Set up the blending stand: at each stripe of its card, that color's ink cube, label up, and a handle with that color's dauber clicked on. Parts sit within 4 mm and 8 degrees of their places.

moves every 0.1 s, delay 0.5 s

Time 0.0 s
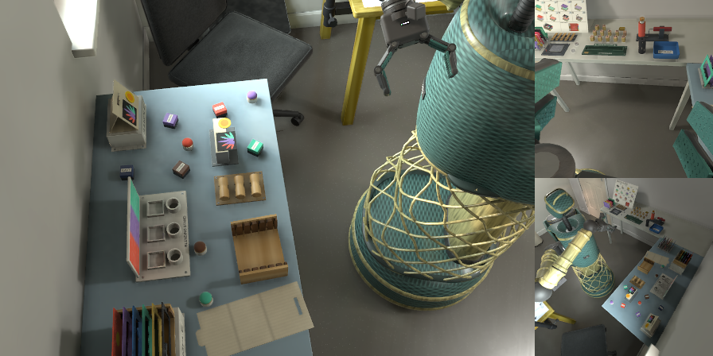C559 R571692418525551418406532492112e534690580

hold
B500500506
B500500521
R500500498 B500500539
B500500551
B500500554
R501500500 B500500549
B500500536
B500500517
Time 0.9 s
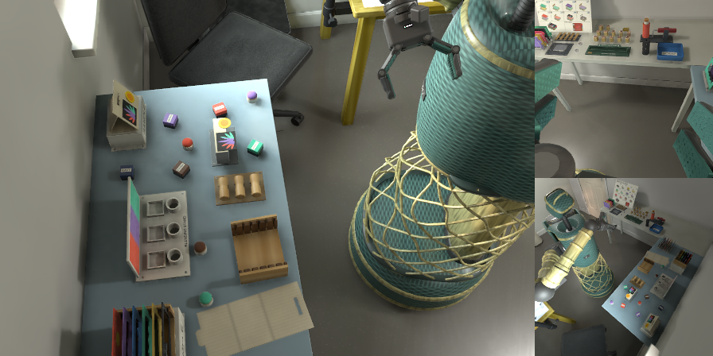C559 R575691413530551419406532486112e528690572

R500499501
R500499502
hold
hold
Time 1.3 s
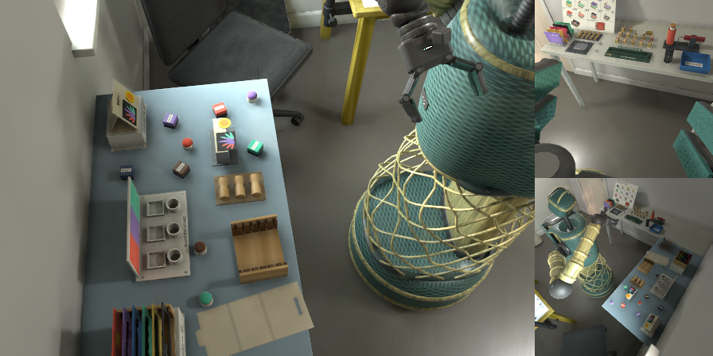C559 R585692402541551425409532473112e515690553

hold
R500500500
hold
hold
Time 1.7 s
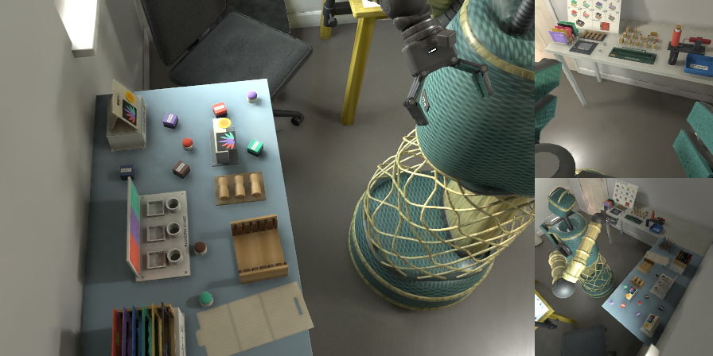C559 R585692402541551425410532472112e515690552

hold
R496503504500502500460
R490507508500504501460
R482513516500507502460
R475519523500510503460
R469522528500512503482
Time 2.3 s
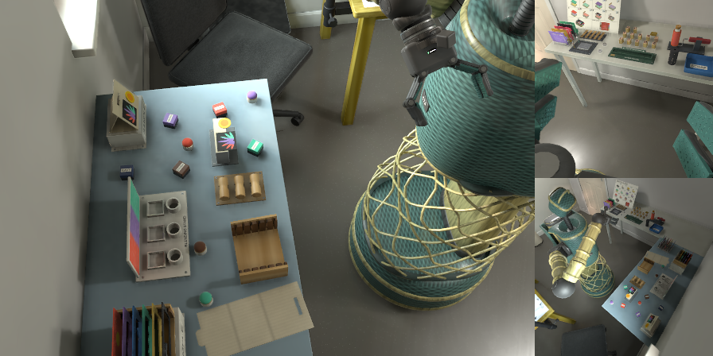C559 R585692402541551425410532472112e515691552

R466524530501513503500
R464526531501513503500
R465526531501514503500
R465525531502514503500
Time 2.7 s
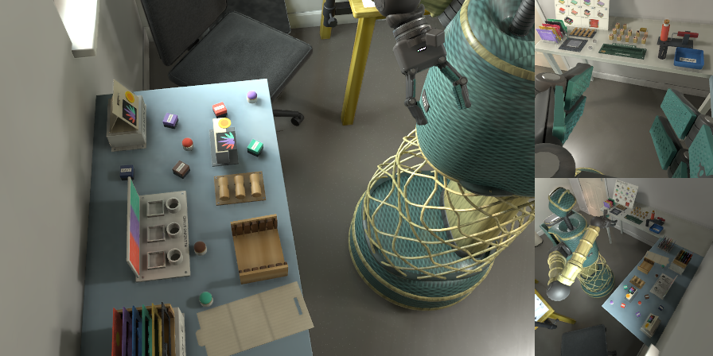C559 R579696407534552422407530480064e517690560

R465524530502514504500
R463525528502513504500
R462525528502513503500
R460524527501514503500e517510528
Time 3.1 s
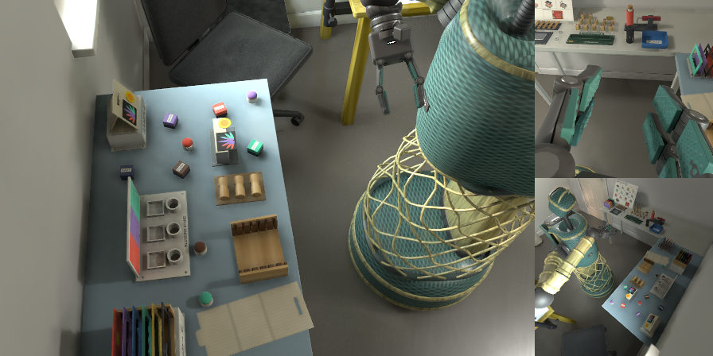C559 R564707421516553417404526498053e525691582

R460523526501513503500e515512525
R460523526502513503500e513513522
R460523527502513503500
R461523527502513503500
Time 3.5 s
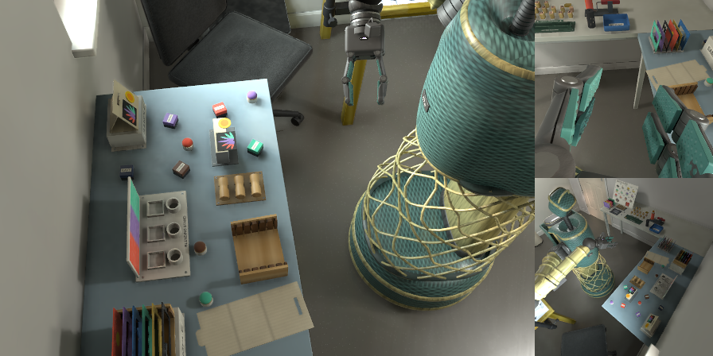C559 R546719436494555417404521520053e537693603

R462524528502514503500
R463524529502514503500
R463524530503514503500
R465525532503514503500e509520515
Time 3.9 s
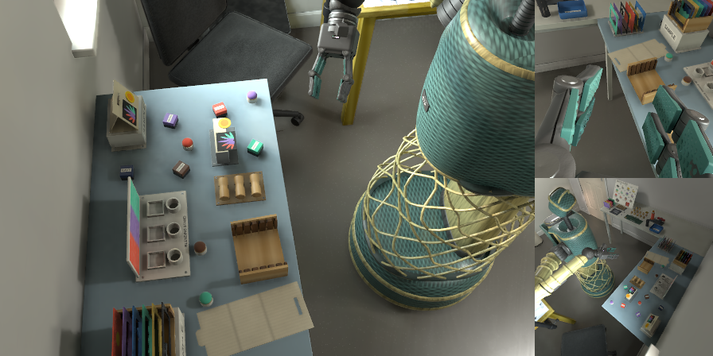C559 R528730448476555420409517539053e544699614

R466525533502514502500
R467525534502515502500
R469526534503515503500
R469527536503515503500
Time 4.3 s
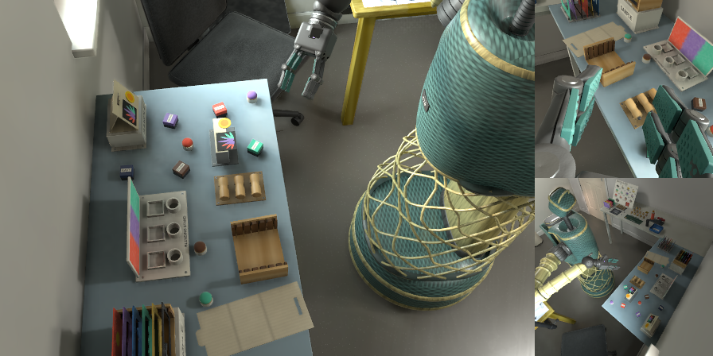C559 R512741462458556428419512557053e549706622

R470526542502515502500
R502498506499500500500 B500500500
hold
hold
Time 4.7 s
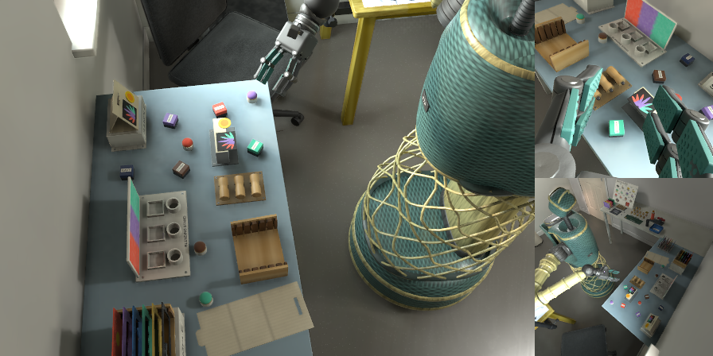C559 R499750474445557439430508571053e552712627

hold
R500500507
R500499503
R499499500
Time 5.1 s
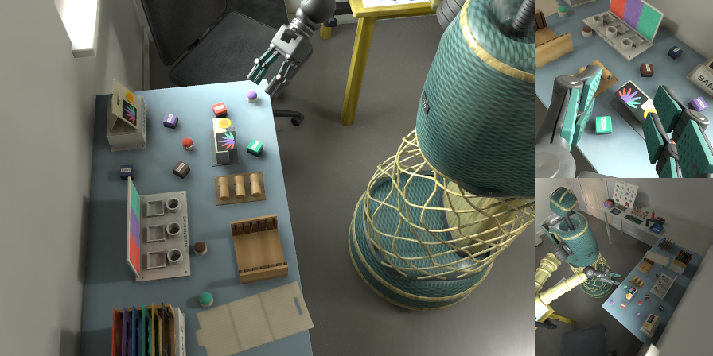C559 R496753476442557442433507574053e553715628

R498500497
R496501494
R498500493500499500500
hold
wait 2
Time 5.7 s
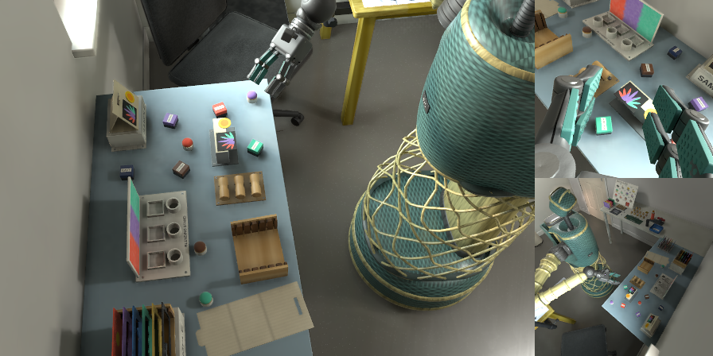C559 R496753476441556442433507574053e551715627

B500500502
B500500512
B500500529
R499500498 B500500542
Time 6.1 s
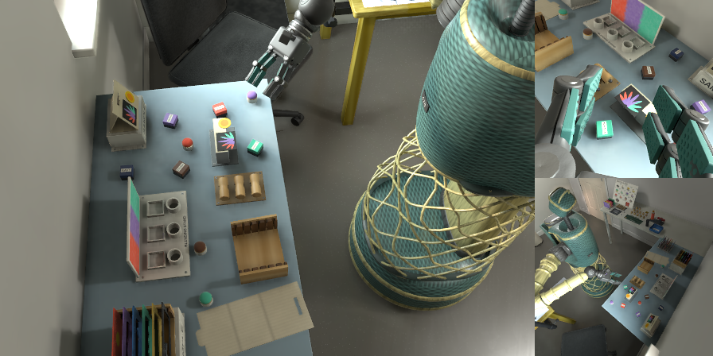C559 R495753474442556441433507574053e550714626

B500500543
R501500498 B500500533
B500500516
R501499502
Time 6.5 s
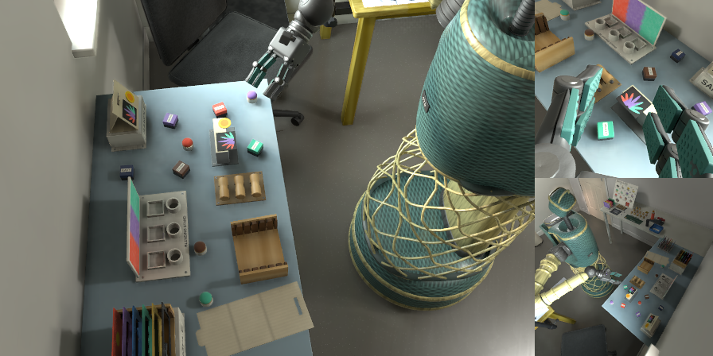C559 R496753470443556440431507572053e544714621

R500499502
hold
hold
hold
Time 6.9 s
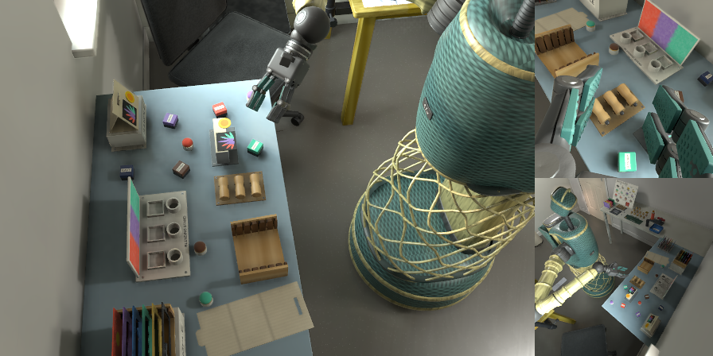C559 R497753452450557434424507564053e530714610

hold
hold
hold
R499502500e501496499
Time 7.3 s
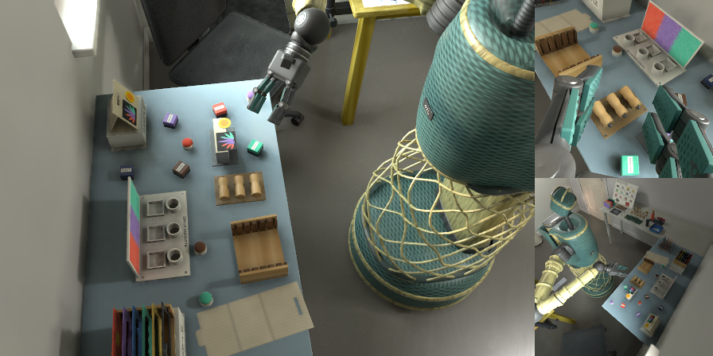C559 R497753452451556434423507564053e530714610

R499503501501501500500e501493499
R498504501501502500500e500493498
R498505502501502500500e501491498
R497506503501502500500e503485498
R496507504501503500500e503484498
R495508505501504500500e503483497
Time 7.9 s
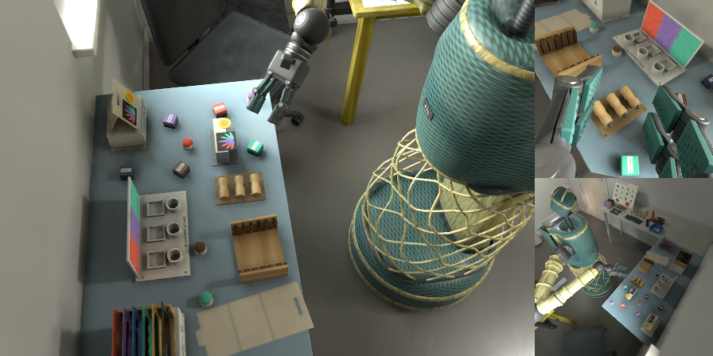C559 R496754452451557434423507564053e530713610

R495509506501504500500e504481497
R494508509502504500500e506479497
R493508511502504500500e508477498
R492509512502505500500e508476497
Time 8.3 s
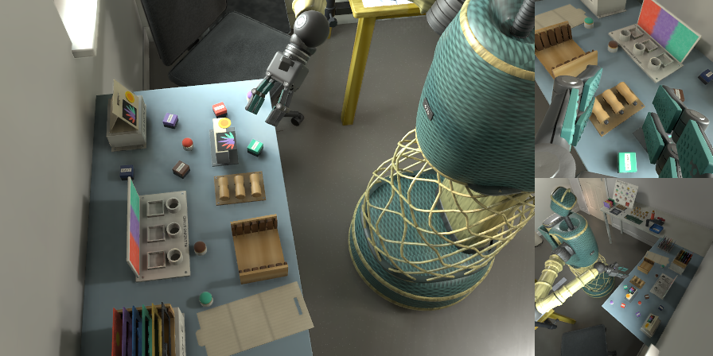C559 R495756454448557436425506566053e531707609

R491509514502506500500e508476496
R490508516501506500500e510475497
R490507519501506501500e512474498
R490507521502506501500e513474498
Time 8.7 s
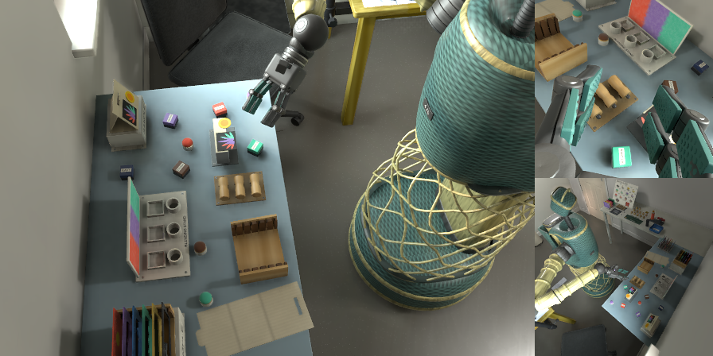C559 R493760457445558441429505571053e534699608

R490506522502506500500e514474498
R490505524501507500500e516474499
R490503525501507501500e516475498
R490502525502507501500e515477498
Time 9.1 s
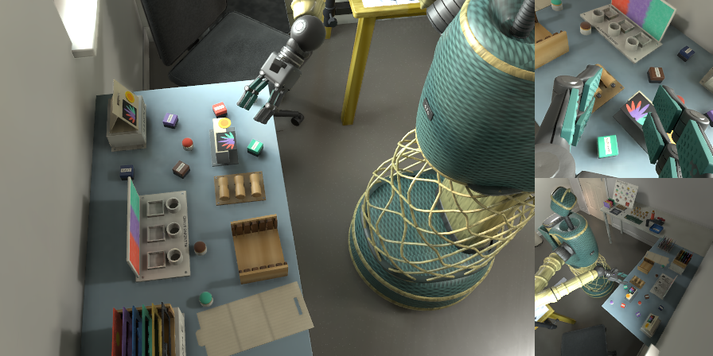C559 R489763463441559445435504576053e537691607

R490502526501506501500e516478498
R491502526501506501500e517479498
R492500525501506501500e516480498
R493499523501506500500e515482498
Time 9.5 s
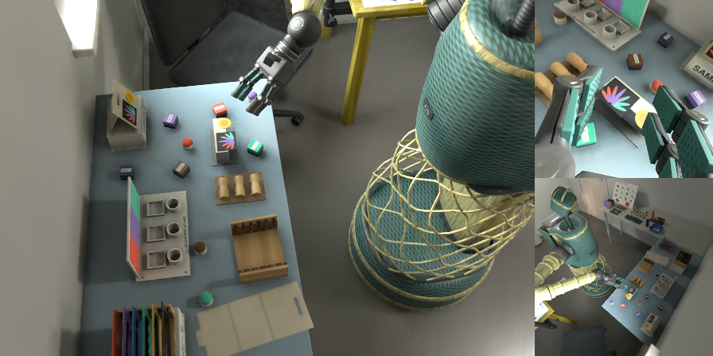C559 R484766475434559453443502582053e545678607

R494499521500505500500e513484499
R495499519500505501500e512486499
R496499517500504501500e511489499
R497499514500504500500e510490499
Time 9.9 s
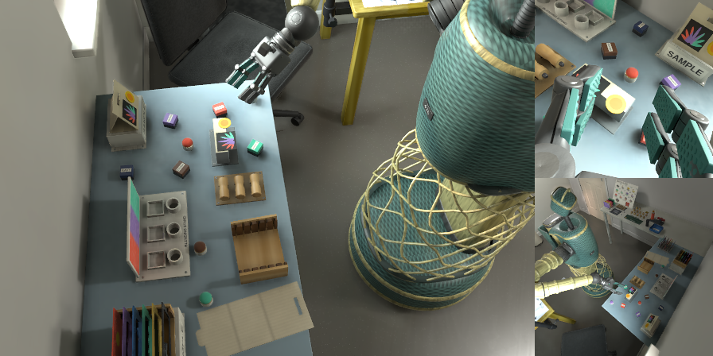C559 R480767486430558459450501587053e552670607

R498498511e507492499
R499499507501502500500e504494499
R499499504e502497499
Re501498499
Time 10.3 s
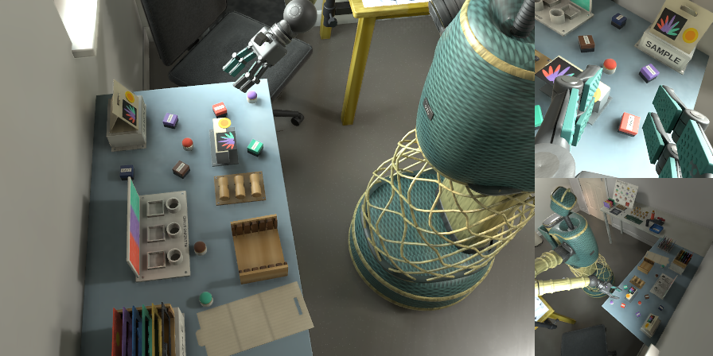C559 R477767496426557464457500590053e558665607

hold
hold
hold
hold
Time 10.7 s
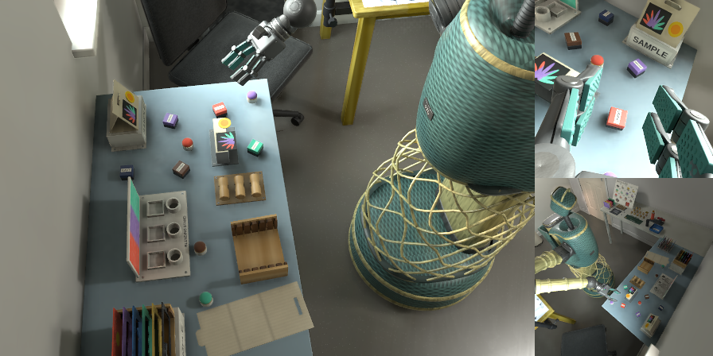C559 R477766500425557467460500591053e560663608

hold
hold
R499504498
R497510497
R493520496
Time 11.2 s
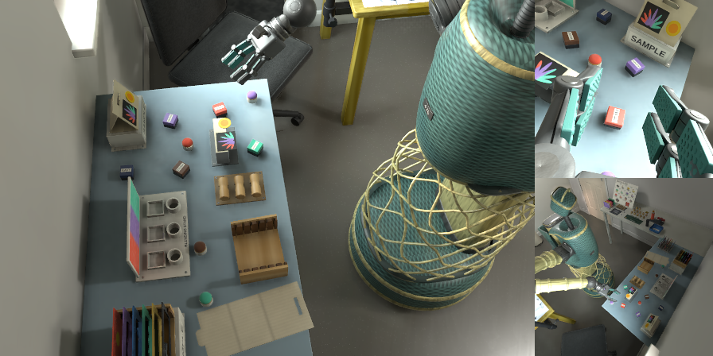C559 R476766500425558467460500592053e560662607

R490528495
R488531495e473524496
R489530495e475523495
R492521495e482518498
R495513497e489512498
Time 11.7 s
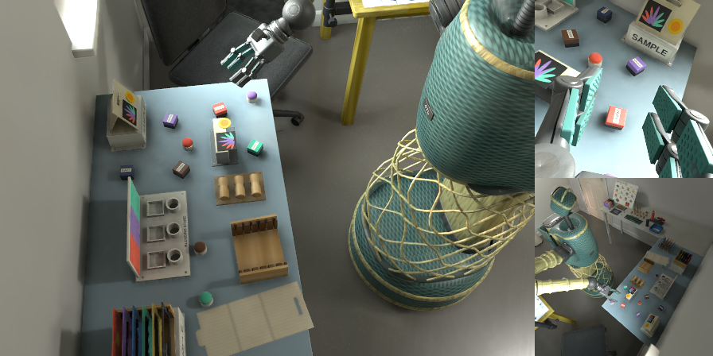C559 R475769499425558467460500592053e558664607

R498506499e495505499
Re499502500
hold
hold
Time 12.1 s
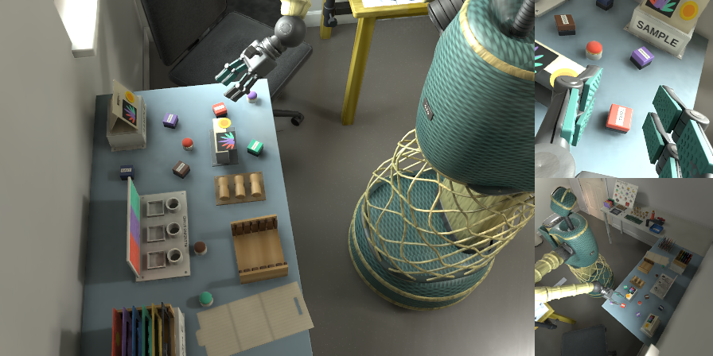C559 R470783497425558468460500592053e545675605

R498505502
R495511503
R490519503
R487524501
R488524498e484519496
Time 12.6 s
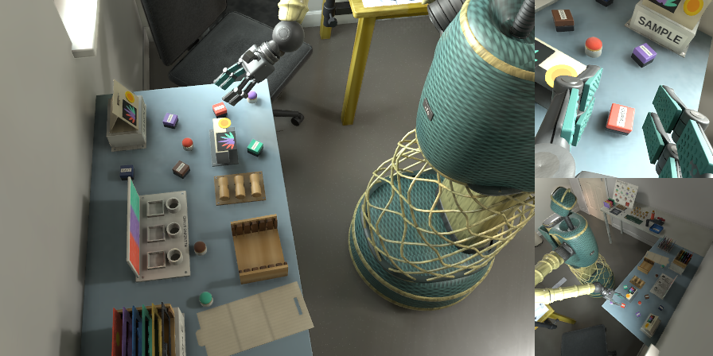C559 R469785497425558467460500592053e544677605

R490520496e485515494
R494514496499500501500e489512495
R496509497e493508497
R498505499500500500500e496504499
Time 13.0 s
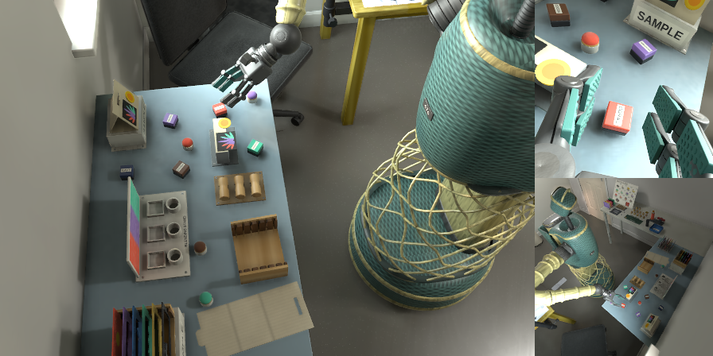C559 R466791498425558467460500592053e539683605

hold
hold
R501500499500500500476
hold
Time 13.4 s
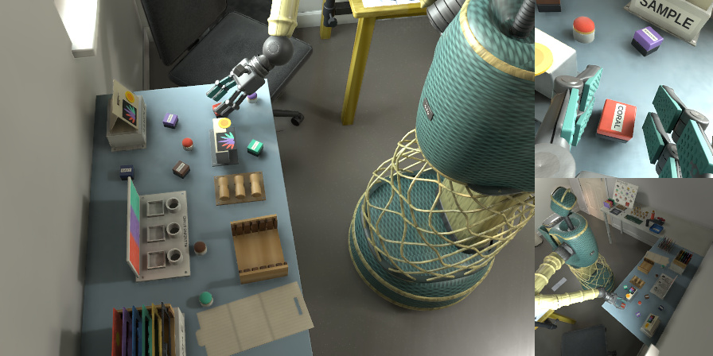C559 R462799497425557467460500592053e534689603

hold
R500499500
R500498500
R500493500
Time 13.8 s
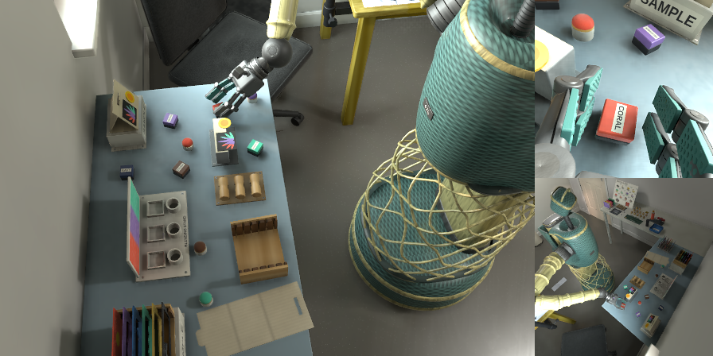C559 R462800497425557467460500592053e534689603

R500486499500500500493
R499473495500500500504
R498464489
R495463477501502500500
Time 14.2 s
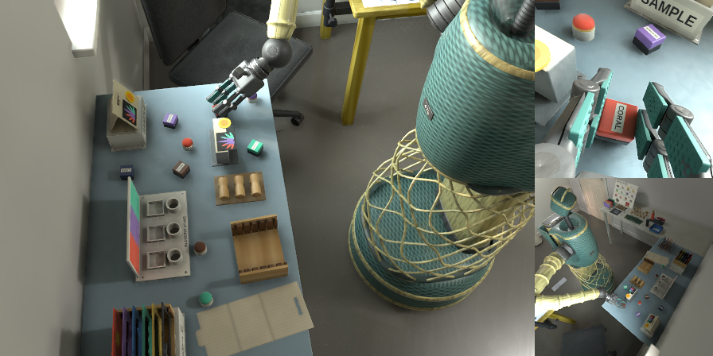C559 R462800497425557467460500592034e534689603

R491469464501503500500e492465458
R488481455500503500500e483474449
R486491451500504500500
R486498449500504500500
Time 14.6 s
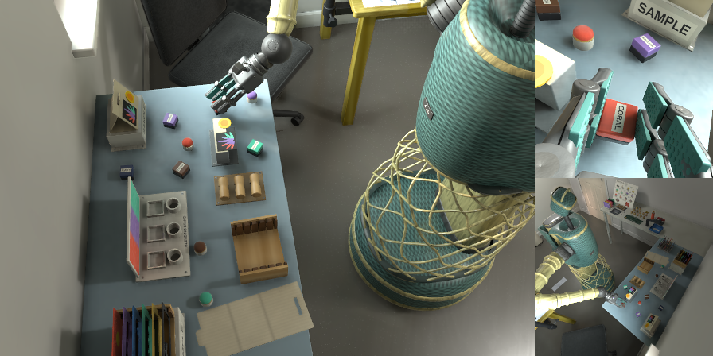C559 R462794496425557467460501592034e536684602

R486500449500503500500
R487500449500503500500
R487499450500503501500e483498445
R486499449500503501500e485500444
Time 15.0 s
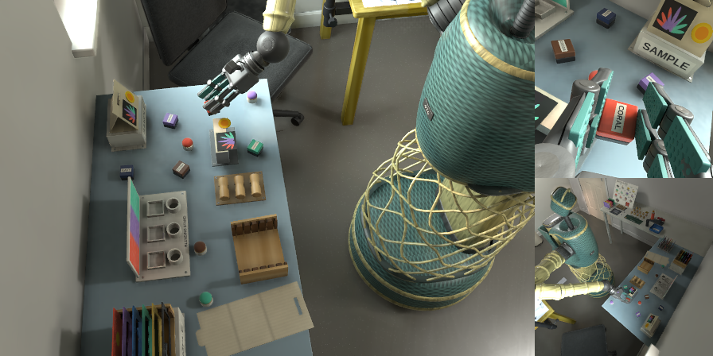C559 R457780480424557470464500593034e531669579

R486499449499504500500e488502446
R487500450499504500500e490504447
R487500450500503500500e492505448
R486500449500503500500e494507448
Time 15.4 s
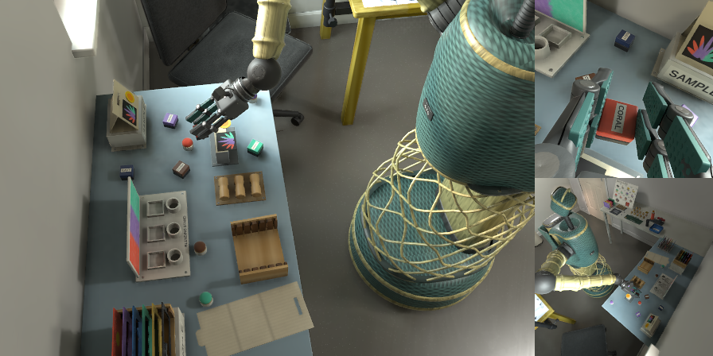C559 R451780460423558474469500595034e523668561

R486500449500503501500
R486501450500503501500
R486501450500504500500
R487503450500504500500
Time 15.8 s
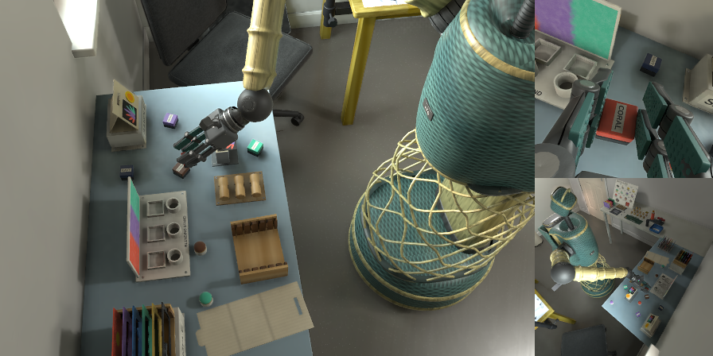C559 R444780435421558479475500597034e516669530

R487504450500503501500
R486507451500503501500e500522453
R486510453499503500500e500526455
R488515457499503500500e500529459
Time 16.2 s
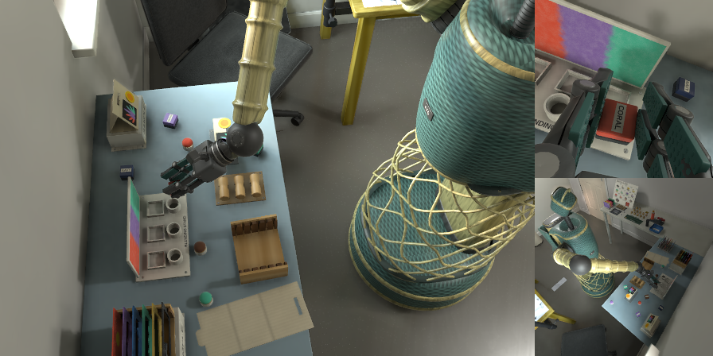C559 R438780415420557483479500598034e515672514

R490519465500502501500
R493518479500501501500
R496514492
R498507500
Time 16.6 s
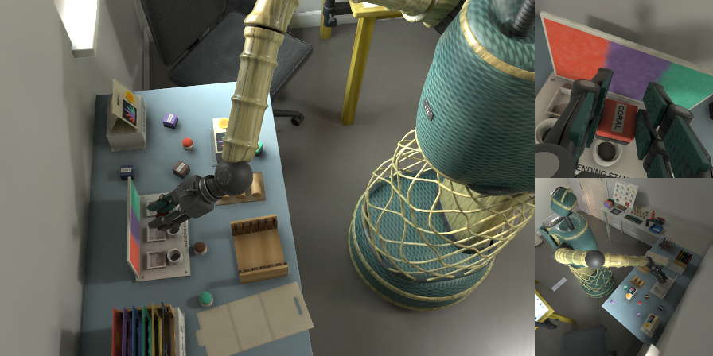C559 R431782393419558488485500599034e514681492

hold
R500500501
hold
hold
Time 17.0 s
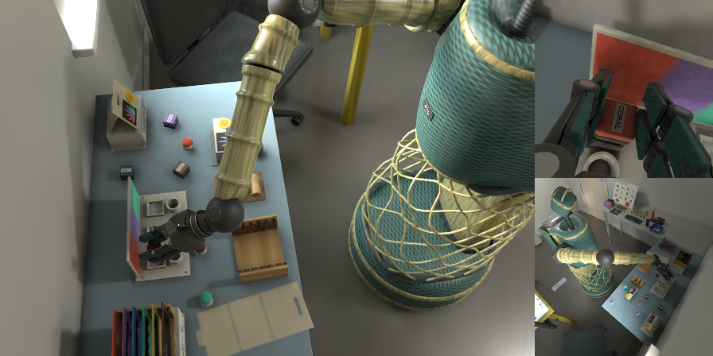C559 R427790377419558491489500599034e514693477

hold
hold
R500499501
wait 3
R500504500
R500508500
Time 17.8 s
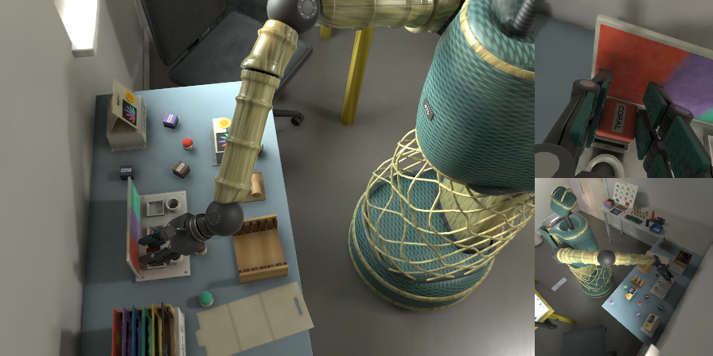C559 R427792377419557490488500599034e514695476

R499510499500500501500
R499508499
R500507500
R500507501
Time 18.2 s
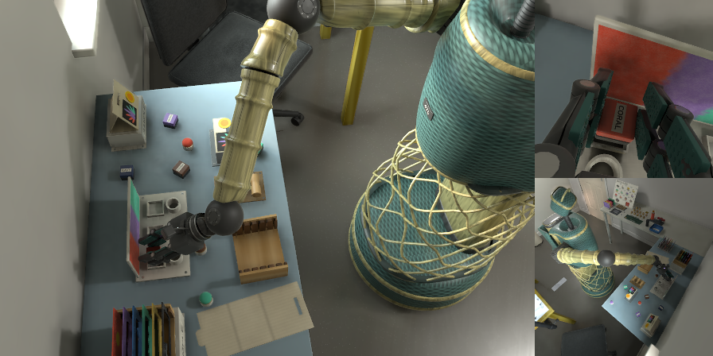C559 R427792378419557490488500599034e513695476

hold
hold
hold
hold
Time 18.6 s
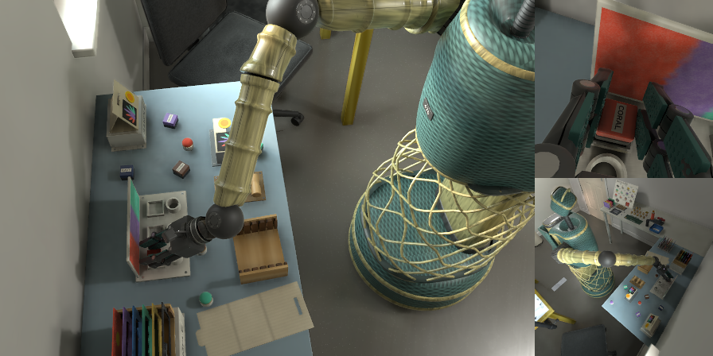C559 R426796377418557490488500599034e513698475

R501500500500500500511
hold
hold
hold
R500499500
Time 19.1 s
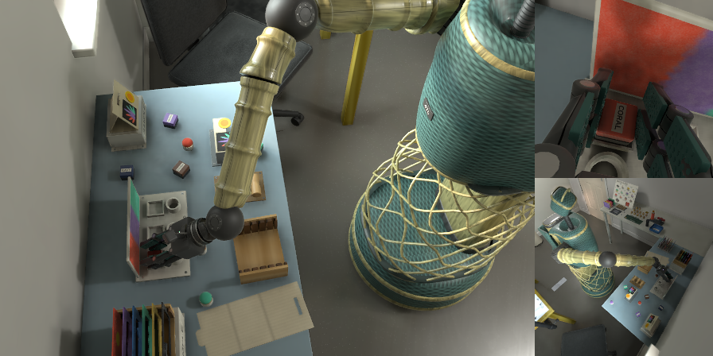C559 R426797378418557490488500599034e513698475

R503495500
R508490501
R517481504
R524476509500501500509
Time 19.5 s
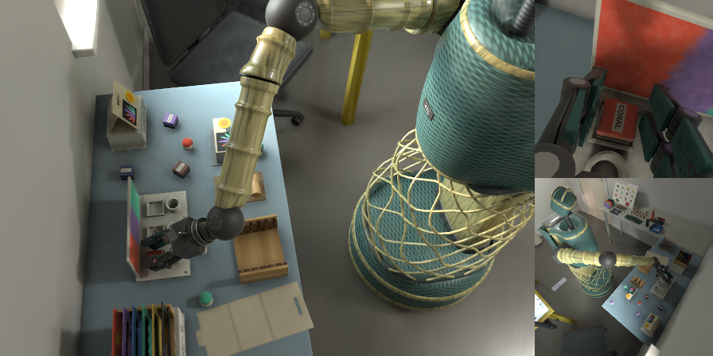C559 R426797378418557490488500599045e513698475

R529479520500504500500
R532487531500507501500e509470513
R532494538500509501500e509473513
R531498540501509501500
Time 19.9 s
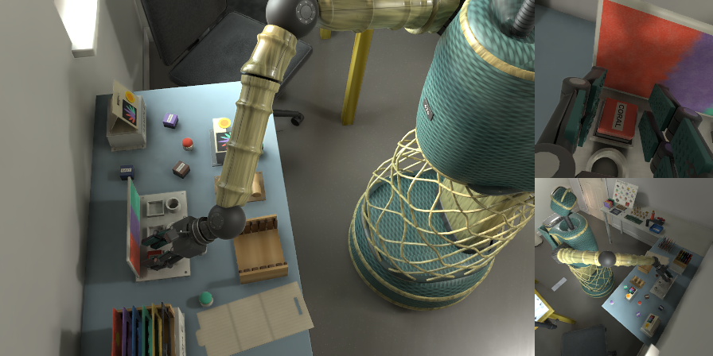C559 R428795378418557490488500599045e513696476

R530500541501509501500
R530501542500510501500
R531500542501510501500
R531500541501510501500
